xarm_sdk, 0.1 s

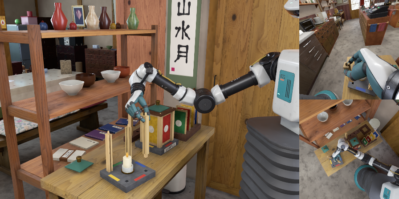R 582 -140 264, -44 56 -71, 79 61 0, 6, tips 15 31 124, 16 60 125, 6 45 63, -10 43 56, -22 41 51. Base. Camera 708 882 640, -13 -95 -27, -99 14 1
arm.set_servo_cartesian([581.9, -140.1, 263.7, -179.7, -45.0, 127.6])
arm.set_gripper_position(55)
arm.move_thumb(15.3, 31.2, 123.8)
arm.move_index(16.2, 59.8, 125.2)
arm.move_middle(6.2, 44.8, 62.7)
arm.move_ring(-9.9, 43.1, 55.8)
arm.move_little(-21.7, 41.5, 50.8)
base.move(0.0, 0.0, 0.0)

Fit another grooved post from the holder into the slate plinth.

arm.set_servo_cartesian([581.8, -134.3, 226.9, -179.6, -45.1, 128.5])
arm.set_gripper_position(0)
arm.move_thumb(17.1, 47.2, 118.7)
arm.move_index(17.9, 43.7, 119.3)
arm.move_middle(6.1, 44.8, 62.6)
arm.move_ring(-10.0, 43.4, 55.6)
arm.move_little(-21.4, 41.5, 50.7)
base.move(0.1, 0.1, 0.0)
